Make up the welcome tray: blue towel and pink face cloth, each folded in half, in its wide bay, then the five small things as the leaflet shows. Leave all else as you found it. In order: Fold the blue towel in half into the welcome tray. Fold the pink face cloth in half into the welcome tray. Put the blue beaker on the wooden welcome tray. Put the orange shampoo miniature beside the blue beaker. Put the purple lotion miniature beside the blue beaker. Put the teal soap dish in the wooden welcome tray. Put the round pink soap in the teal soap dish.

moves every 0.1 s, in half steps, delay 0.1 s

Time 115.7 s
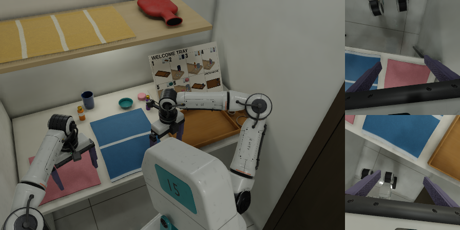C544 R500731444500600500573500569128e574659431 L420725405500600500427500431128e413671332

hold
B500500498
B500500491
B500500482
B500500472
L501500502 B500500463
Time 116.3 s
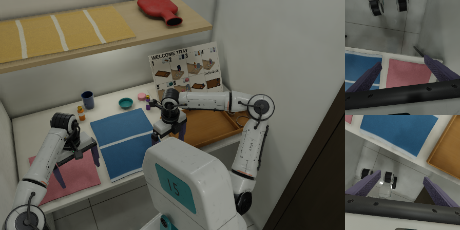C544 R506731445500600500576500565128e579659428 L424725410500600500424500435128e414671337

R503500500 B500500455
B500500448
L501500502 B500500442
B500500436
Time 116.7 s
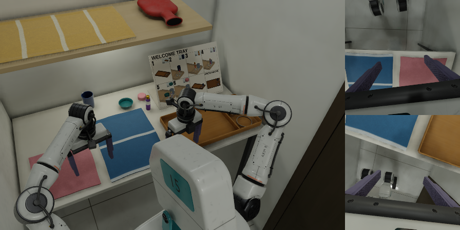C544 R524731445500600500585500553128e594659418 L438725425500600500415500447128e417671354

B500500430
B500500426
B500500423
B500500420
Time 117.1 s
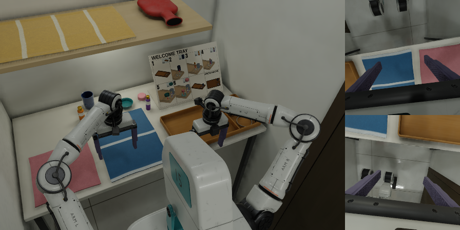C544 R547731442500600500594500535128e613659399 L458725439500600500406500465128e425671376

R502500499 B500500419
B500500419
L502500499 B500500420
B500500422
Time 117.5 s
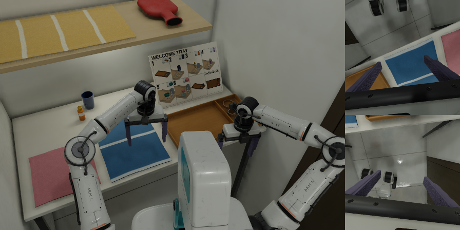C544 R578731430500600500600500508128e627659374 L491725451500600500400500492128e440671398

B500500425
B500500430
B500500435
L498500501 B500500440
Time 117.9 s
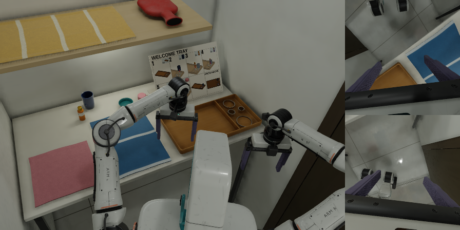C544 R598731415500600500599500487128e635659350 L518725454500600500401500513128e457671413

R498500501 B500500446
B500500454
B500500463
L497500500 B500500471
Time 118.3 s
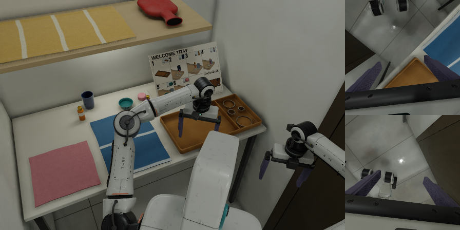C544 R609731405500600500596500474128e637659333 L535725454500600500404500526128e470671422

B500500480
R498500501 B500500489
L498500501
hold
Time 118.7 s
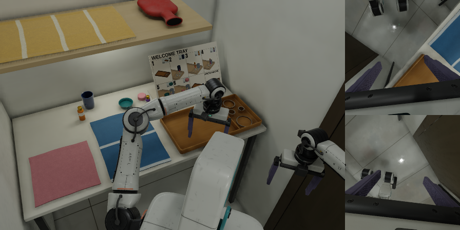C544 R613731400500600500595500469128e637659329 L541725453500600500405500531128e473671424

hold
hold
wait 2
R503496497501504502500
R509494495503510503500
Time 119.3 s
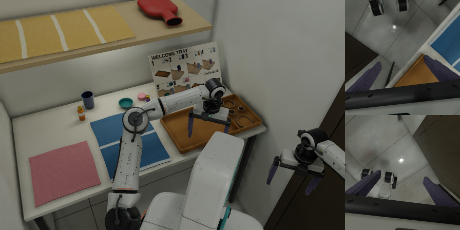C544 R613731400500600500595501468128e637659328 L541726453500600500405500531128e473671423

R516490491504514505500
R519488489504518505500
R521486485505522506500
R523484481506526510500e512514456
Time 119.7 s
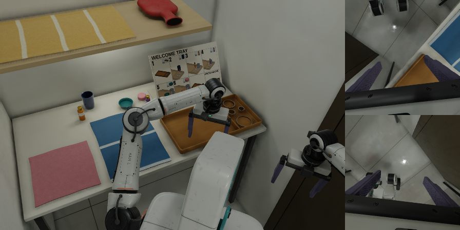C544 R617728397496600504589506455128e640662322 L541726453500600500405500531128e473671424

R524482479506530513500
R524482479507532515500
R522484476507534518500
R519488473508536522500e521542445
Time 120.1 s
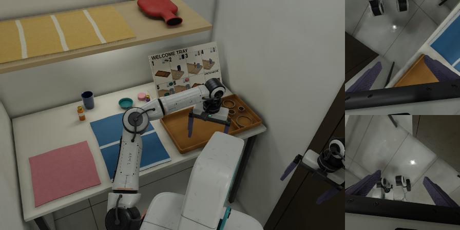C544 R622724393486598512575519436128e644668311 L541726453500600500405500531128e473671424

R516490473506536526500e521548445
R510492475505536530500e522556452
R503494479503534531500e522564458
R493496482503532534500e523572465
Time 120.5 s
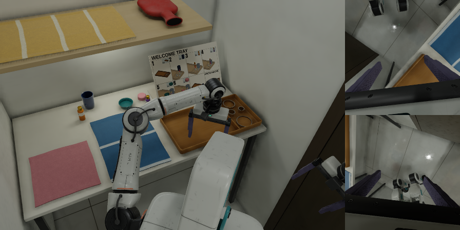C544 R624722387467591524545538419128e649681299 L541726453500600500405500531128e473671424

R485498486500528537500
R477498491500522540500
R468498496497518539500
R456496501493512541500
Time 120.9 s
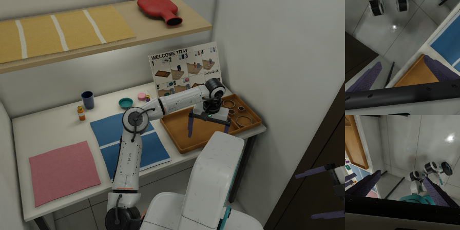C544 R619722385448580531521547414128e654700297 L541726453500600500405500531128e473671424

R446492504490506540500e515576527
R440492504488502539500e519584547
R440500507482498534500e515580564
R442514512470498526500e511560577
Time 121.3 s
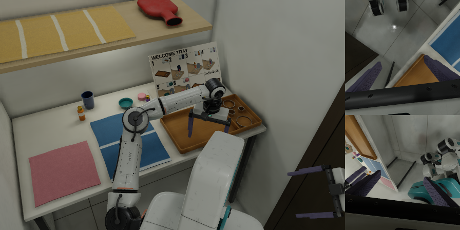C544 R607721387428565525505541409128e657717306 L541725453500600500405500531128e473671424

R449536514459498517500e506546581
R457552518455498509500e501532578
R464556523456500501500e498518575
R466550531464502491500e495510575
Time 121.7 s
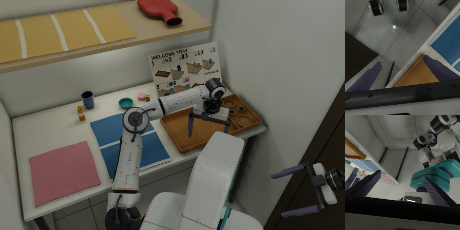C544 R596732391424565501504507400128e658724323 L541726453500600500405500531128e473671423

R468542543473504486500e493500575
R473534555482506482500e490486574
R477528562488506476500e487474574
R479524562492508475500e486464567
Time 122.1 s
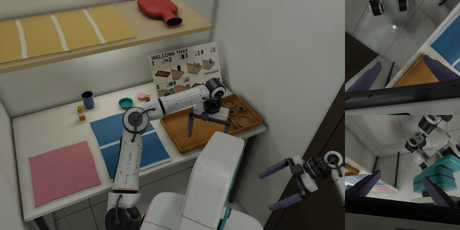C544 R591738402432573494501493400128e656722341 L541725453500600500405500531128e473671423

R483522560495510473500e484458561
R488520557497510471500e481458555
R494516552499508472500e479454549 Le498498501
R499514548501510470500e480450541
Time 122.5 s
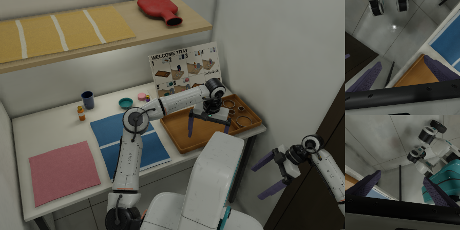C544 R588743414449586494493489401128e651712354 L541725453500600500405500531128e473671424

R504510544502510469500e479454537
R508506540502510472500e478452532
R513504536504510473500e481454521
R514500532505510475500e482460518
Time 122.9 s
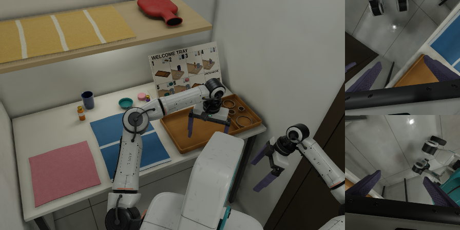C544 R590745424471596499482494402128e647702361 L541726453500600500405500531128e473671424

R516498528506508479500e485466513
R515498524504508483500e485470513
R513498518503506485500e488474508
R510498515502504487500e490480506
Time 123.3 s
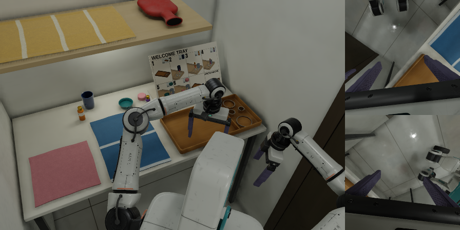C544 R593744428482598502477498403128e643695364 L541725453500600500405500531128e473671424

R506498510502504493500
R504498505
R503500500502500499500
hold
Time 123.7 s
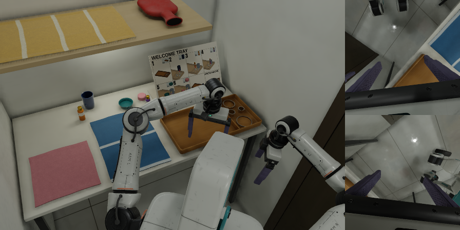C544 R594744430485599504476500403128e642694365 L541726453500600500405500531128e473671424

hold
hold
R480500507500498500493 L482506500498484501493
R459502514500496500486 L463514500497468500486
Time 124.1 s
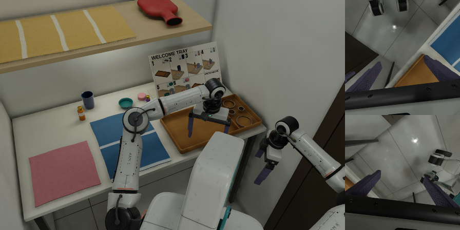C544 R593744430485599504476500403128e642694365 L540726453499600500404500527128e472671424

R452502517499496498500 L454516502497462500500
R453502516499496498481 L454516502496464501480
R453504516500496500500 L457516499496464501500
R452504517501496502493 L457516499494462500493
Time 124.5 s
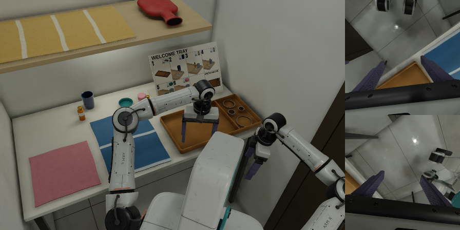C544 R581745434486599503480500402101e635693373 L529730453500600497400500495100e462672424

R455502518500496500500 L456514501494462500500e458498494
R455502518500496500494 L457514502497464500493
R453502516500496500500 L457516499497464500500
R453502516502496499493 L457516499496464498494
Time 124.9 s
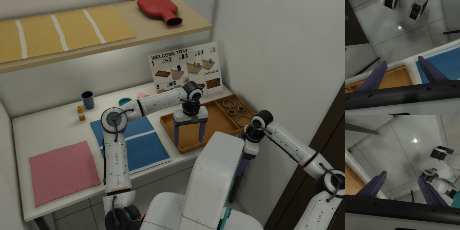C544 R572745437486599502482499402095e628692379 L521733453502600495404500471094e453672423

R453502516502496499500 L457514502496464498500
R453502516500496500493 L457514502496464498493
R455504518e463492521 L459516501496462498500
R455504518501496502493 L459516501496462498493
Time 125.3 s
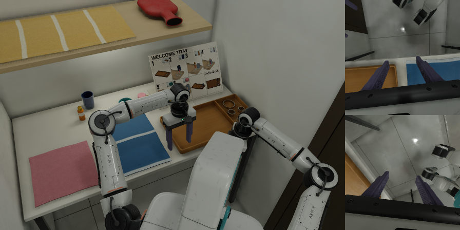C544 R561746442487599501485499401074e620691384 L510737454506600492419500442073e443674421

R453502516 L459516501497464500500
R453502516500496500493 L459516501497464500493e460504484
R453502516500496500500 L457516502497464497500e458506481
R453502516502496499494 L457514502497464497493
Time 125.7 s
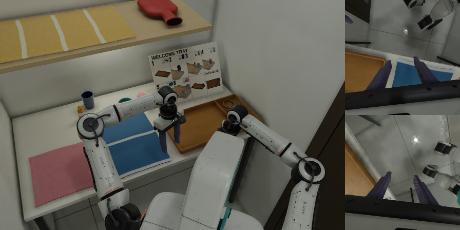C544 R552746445486599501488499401067e611691389 L502740454509599493435500424067e433676418

R452502517502496499500 L457514502497464497500
R455502518500496500493 L459514504497462497494
R453504516500496500500 L459516504497462497500
R453502516502496499493 L460516503499464498493
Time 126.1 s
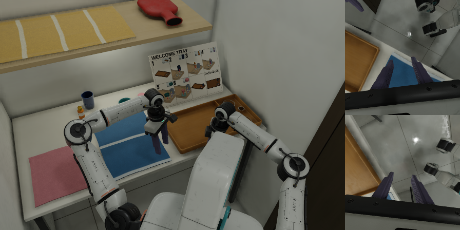C544 R542747448487599500491499400054e600692393 L493743455513599494459500409054e424680414

R453502516503496500500 L459516501500464497500
R455502518501496502493 L457516502499464496493
R453504519500496500500 L459516504499464496500
R456502516500496500500 L461514504499466498500
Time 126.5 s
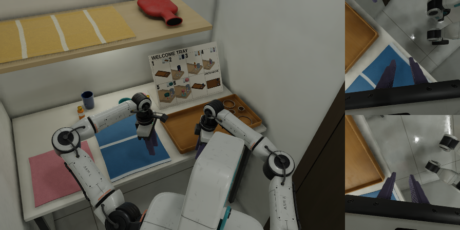C544 R531747452487599500494499400040e588692395 L484747455518598498486500401040e415685409

R474502509 L474508501499478498500e481520490
Le492510497
hold
hold
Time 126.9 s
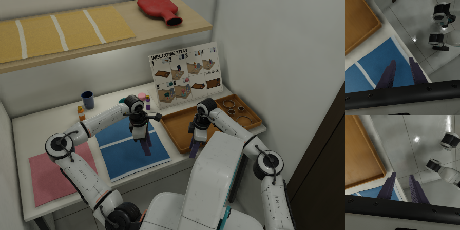C544 R528748453487599500495499400040e583693396 L481748456519598499495500400040e412687407

B501500501
B507500508
B518500520
R498500501 B532501534
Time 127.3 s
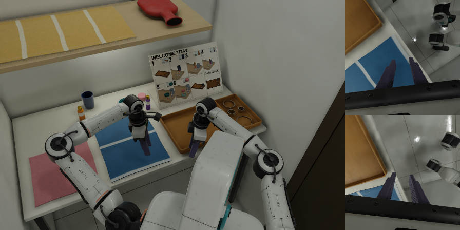C544 R526747456487599500498500400040e583693401 L478747457518598500498500400040e411687407

R497502503 B544502547
L498502501 B553503557
L497502500 B559503563
B562504566
